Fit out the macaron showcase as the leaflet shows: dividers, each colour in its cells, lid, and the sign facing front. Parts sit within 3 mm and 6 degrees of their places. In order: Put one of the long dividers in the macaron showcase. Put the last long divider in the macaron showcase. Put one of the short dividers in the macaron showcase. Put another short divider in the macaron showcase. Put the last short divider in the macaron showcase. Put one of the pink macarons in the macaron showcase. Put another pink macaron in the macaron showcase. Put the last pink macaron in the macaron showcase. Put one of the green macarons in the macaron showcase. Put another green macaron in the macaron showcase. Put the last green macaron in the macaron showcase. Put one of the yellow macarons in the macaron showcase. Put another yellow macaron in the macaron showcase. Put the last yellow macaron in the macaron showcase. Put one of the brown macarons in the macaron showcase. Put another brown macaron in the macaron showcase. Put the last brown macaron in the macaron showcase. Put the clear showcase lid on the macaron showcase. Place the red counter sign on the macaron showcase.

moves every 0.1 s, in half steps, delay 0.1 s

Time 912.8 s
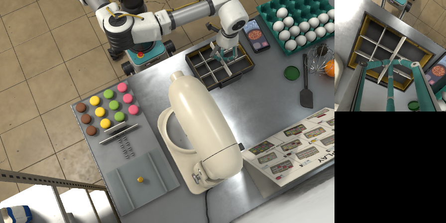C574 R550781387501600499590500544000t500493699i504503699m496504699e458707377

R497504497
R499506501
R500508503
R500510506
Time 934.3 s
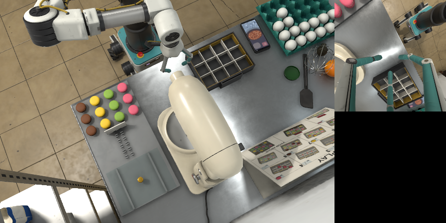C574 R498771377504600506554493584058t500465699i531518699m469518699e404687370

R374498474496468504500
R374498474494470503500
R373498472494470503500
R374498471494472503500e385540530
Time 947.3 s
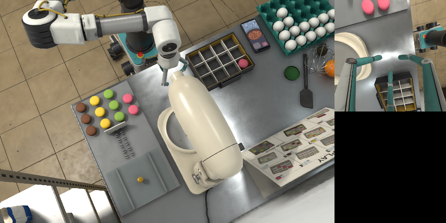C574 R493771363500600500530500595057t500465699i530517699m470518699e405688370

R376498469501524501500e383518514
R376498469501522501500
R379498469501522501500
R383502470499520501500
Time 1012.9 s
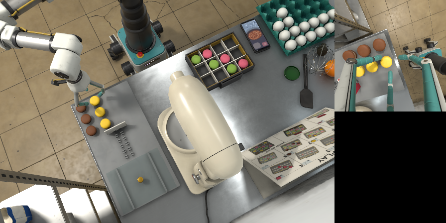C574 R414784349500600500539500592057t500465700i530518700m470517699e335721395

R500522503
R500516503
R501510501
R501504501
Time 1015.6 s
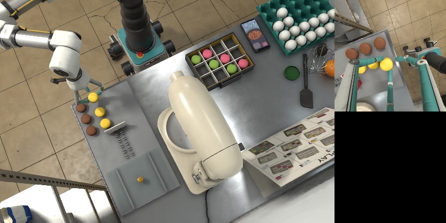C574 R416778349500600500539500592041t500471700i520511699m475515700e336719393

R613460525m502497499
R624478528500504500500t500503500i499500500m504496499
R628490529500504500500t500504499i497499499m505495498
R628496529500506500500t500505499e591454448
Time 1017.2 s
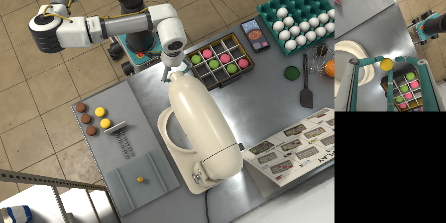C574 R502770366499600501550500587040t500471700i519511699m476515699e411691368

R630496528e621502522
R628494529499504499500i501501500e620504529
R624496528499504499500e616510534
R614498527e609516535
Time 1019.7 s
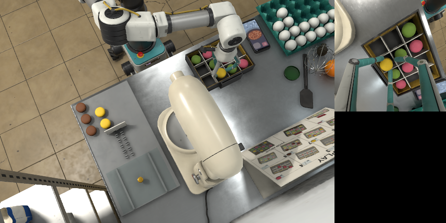C574 R548782375500600500554500584039t500472699i519510698m475515699e456700378

R500504503
hold
hold
hold
R500500503499500501500t500503500m503496499
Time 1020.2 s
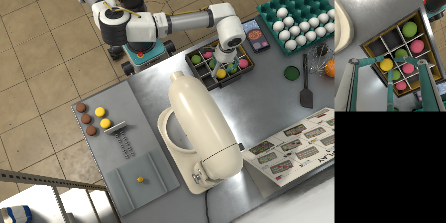C574 R548783375500600500554500584039t500472699i519510698m475515699e456701378

Rt500501500m501499500
Rt500499500m499500500
Rt500499500i501501500m499500500
Rt500498500i502501500m498501500
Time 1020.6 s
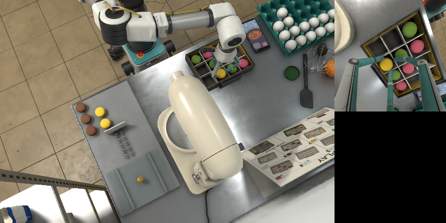C574 R548783375500600500554500584041t500470700i519510698m475515699e456701378

Rt500497500i503502500m497501500
Rt500494500i507504500m494503500
Rt500493500i509505501m493503501
Rt500494500i507504501m494503501
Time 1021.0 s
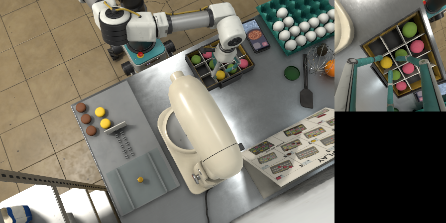C574 R548783375500600500554500584051t500466699i524514698m471517699e456701378

R502498504t500499500m495502501
Rt500502500i502501500m495502501
hold
Rt500502500
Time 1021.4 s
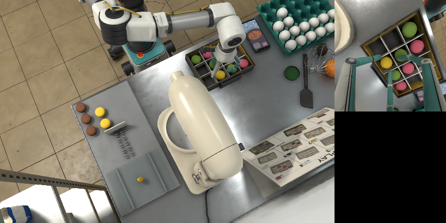C574 R548783375500600500554500584059t500464699i530517699m467519700e456701378

Rm502499500
R500498503m504498499
hold
R500496503m502499500
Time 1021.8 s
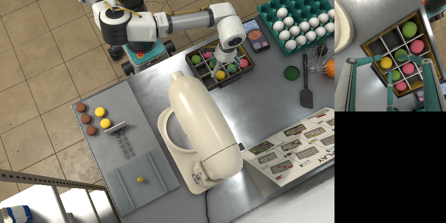C574 R548784375500600500554500584058t500465699i530517699m469518699e456701378

R500488503
R500478503
R496462502
R489450500
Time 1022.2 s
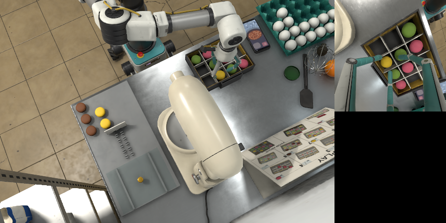C574 R548781375500600500554500584057t500465699i530517699m470517700e456700378

R466444496e466470493
R436448490e441466481
R405462485500498500500e405472467
R382478480e384480461
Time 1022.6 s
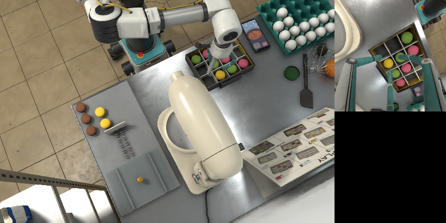C574 R540773373500600499554501584057t500465699i530517699m470517700e450695377

R370490478e375490461
R369494477501498501500e374494468
R368498478e373498475
R369498477501496501500e372502482
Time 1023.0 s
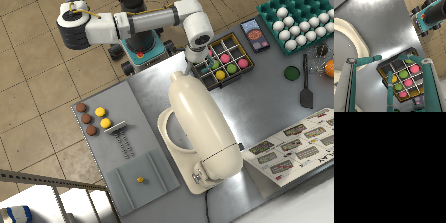C574 R518771369501600500553500585057t500465699i530517699m470517700e428692370

R369498474e372508488
R369498471500496503500e374512495
R371498465e376514502
R373498461e379520507
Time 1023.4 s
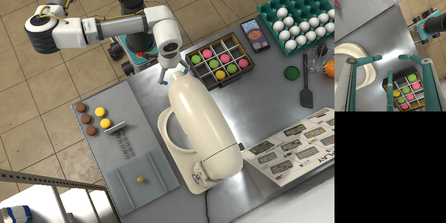C574 R494771363501600500551500586057t500465699i530517699m470517700e405692368

R375498458500498503500e383526512
R375498455500496500500e383532517
R375496455e385532524
R374498457e391532530
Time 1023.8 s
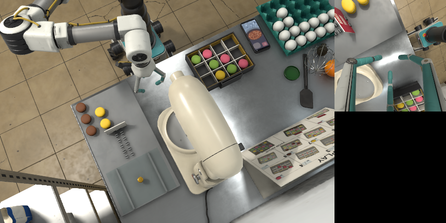C574 R472771355501600500550500587057t500465699i530517699m470517700e383696370

R374498457500498503500
R375498455500498503500
R375498455500496503500
R374498457
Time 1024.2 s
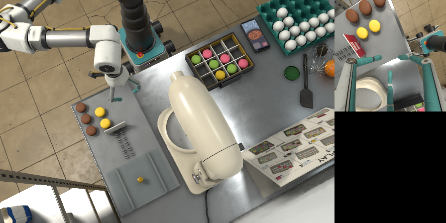C574 R449771347501600500549499587057t500465699i530517699m470517700e364702376

R378502458499498501500e421538544
R387508460499498501500
R410520468
R431532477
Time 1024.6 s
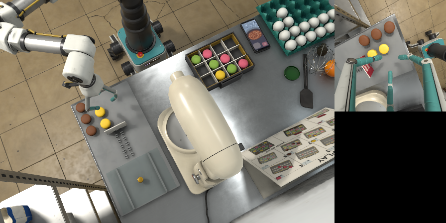C574 R428772339501600500547499588057t500465699i530517699m470517700e349709383

R461540489
R483540495
R496536502
R500530503
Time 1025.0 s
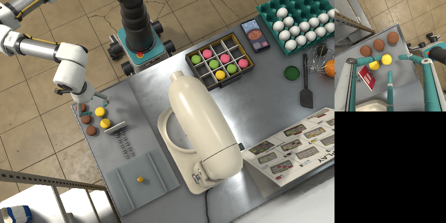C574 R421779336500600500547500588057t500465699i530517699m470517700e344714386

R502520504
R503514503
hold
hold
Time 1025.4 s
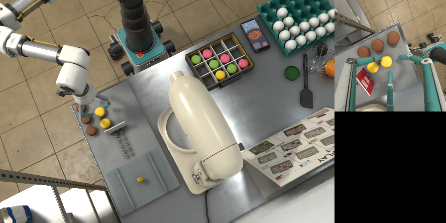C574 R421783336500600500547500588057t500465699i530517699m470517700e344716386

R500498503
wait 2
R500508503
R500518503
R500524503
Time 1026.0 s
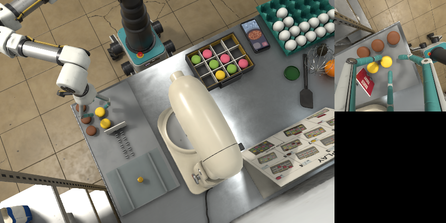C574 R421784336500600500547500588057t500465699i530517699m470517700e344716386

R502522504
R502516504
R500510503
hold
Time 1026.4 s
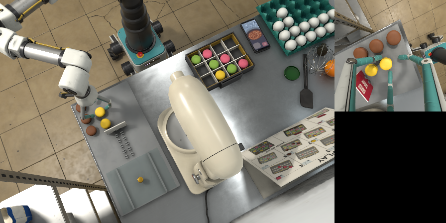C574 R421788336500600500547500588057t500465699i530517699m470517700e344717386

hold
hold
R503498503t500503500i498499500m503499500
Rt500505500i496498500m505498500
Rt500505500m505497500
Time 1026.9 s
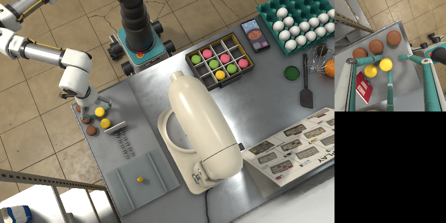C574 R421789336500600500547500588056t500466699i530517699m470517700e343718386

Rt500505500i496498500m504497500
Rt500502499m503498499
Rt500504499i496498499m505496498
Rt500503499m505496498
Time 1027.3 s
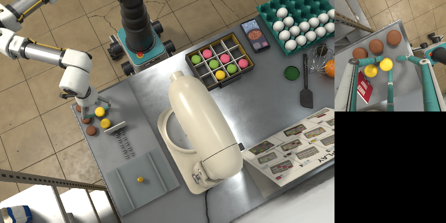C574 R421789336500600500547500588046t500471699i525514699m474515700e344718386

Rt500505499i497498499m505496499
hold
Rm504495499
Rm504494499
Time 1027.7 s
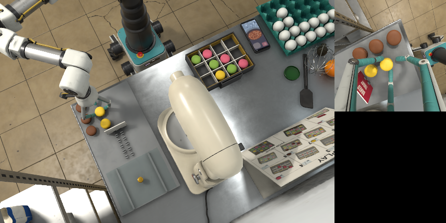C574 R421789336500600500547500588042t500472699i522512698m476516699e344718386

hold
R500496503
R500490503
R500480503
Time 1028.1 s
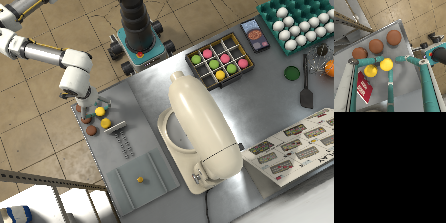C574 R421789336500600500547500588042t500472699i521512698m476516699e344718386

R502466504e500488503
R503452506500502500500e500484503
R513434507500510500500e508478497
R529422513500518500500e517472491
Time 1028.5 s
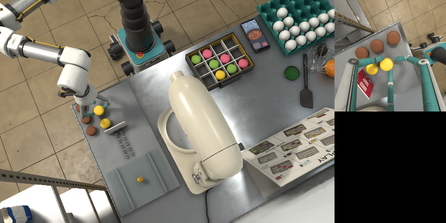C574 R421785336500600500547500588042t500472699i521512698m476516699e344716387

R559426525500528500500e537460477
R588440535500536500500
R608464543501542501500
R614480545501544501500
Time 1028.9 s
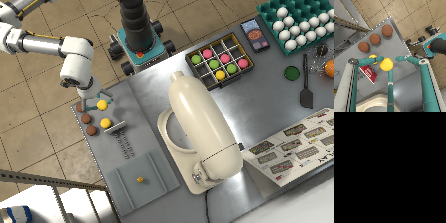C574 R429773340500600500560500580042t500472699i521512698m476516699e349709383

R614492545500546500500e572464463
R609494544500546500500e572460469
R604496544500546500500
R601496541500546500500
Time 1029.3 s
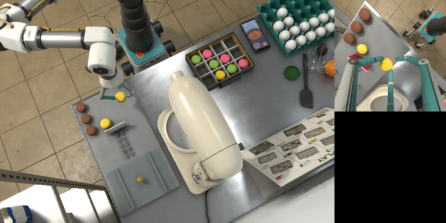C574 R449770347499600500580501561042t500472699i521512698m476516699e363702376

R599496540500546497500m504493499
R598496539500546497500e574472482
R596496540500546497500
R596496540500546500500
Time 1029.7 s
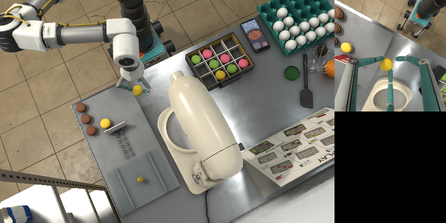C574 R467770354500600500593500536042t500472699i521512698m475515700e377696372

R596496540500546500500
R596496540500546500500e586476492
R598496539499546499500e586474498
R601494541499546499500e591474502
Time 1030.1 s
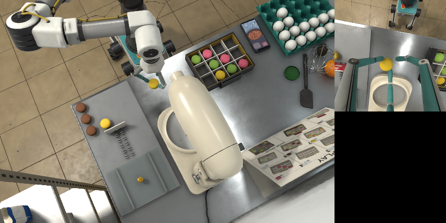C574 R484770360499600500600501508042t500472699i521512698m475515700e394690370

R603496541499546499500e595476506
R608496543500546497500
R611496545500546497500
R615496547501544499500e608490519
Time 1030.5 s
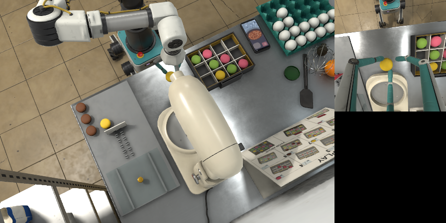C574 R502769367499600500598501480042t500472699i521512698m475515700e412685371

R615496547500542500500e610490526
R612496544499538499500e607494528
R598500542499532499500e594500528
R581508534499524499500e572506523
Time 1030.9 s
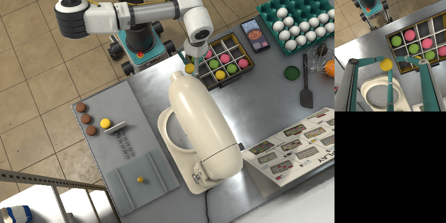C574 R522769374499600500589501455042t500472699i521512698m475515700e432683375

R555518523
R533526514
R514528508
R506526505
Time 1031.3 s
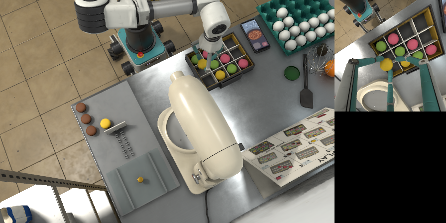C574 R533772379499600500584501446042t500472699i521512698m475515700e443685379

R502520504
R500514503
hold
hold
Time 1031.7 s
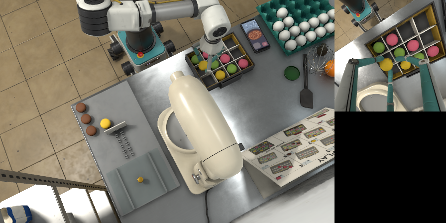C574 R534776379500600500584500446042t500472699i521512698m475515700e444687378

hold
R502510504
R500522506500502500500
R499530504
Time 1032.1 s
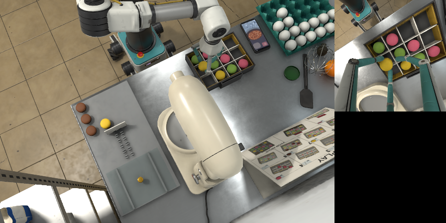C574 R534778379500600500584500446042t500472699i521512698m475515700e444687378

R500528503e503510497
R500522503
R502514504
R502508504
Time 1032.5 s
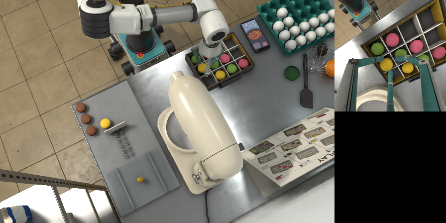C574 R534783379500600500584500445042t500472699i521512698m475515700e444689377

hold
R500500503t500503500m506495498
hold
hold
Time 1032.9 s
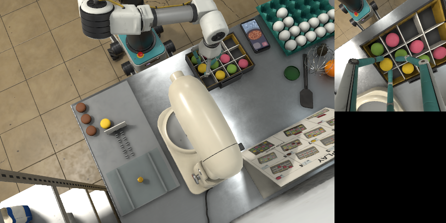C574 R534783379500600500584500445042t500471699i521512698m476515699e445689377

Rt500502499m502497499
Rt500501500m499500501
Rt500499500i501501500m498500501
Rt500499500i502501500m497501500
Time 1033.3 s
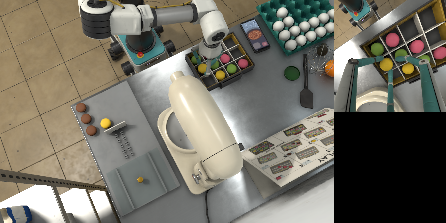C574 R534783379500600500584500445043t500470699i521512698m476515699e445689377

Rt500498500i503502500m497501500
Rt500497500i503502500m496501500
Rt500496500i503502500m495502501
Rm494502501
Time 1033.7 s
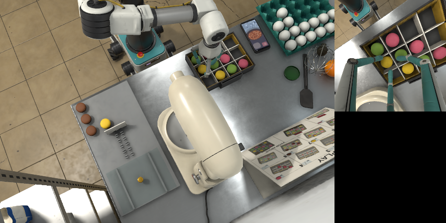C574 R534783379500600500584500445049t500467699i525514698m473516699e445689377

Rt500499500
Rm495502501
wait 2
R501492501m497502500
R500484503
